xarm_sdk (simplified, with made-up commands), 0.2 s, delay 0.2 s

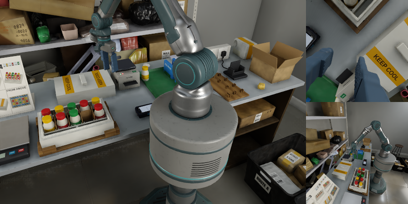R 486 290 219, 0 0 -100, 79 61 0, 48. Base. Camera -651 340 790, 79 -21 -58, -25 -97 1
arm.set_servo_cartesian([486.2, 290.1, 218.7, 179.8, -0.2, 127.6])
arm.set_gripper_position(457)
base.move(0.0, 0.0, 0.0)

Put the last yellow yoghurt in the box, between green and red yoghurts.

arm.set_servo_cartesian([555.2, 210.9, 218.0, 179.7, 0.0, 121.9])
base.move(0.1, 0.0, 0.0)
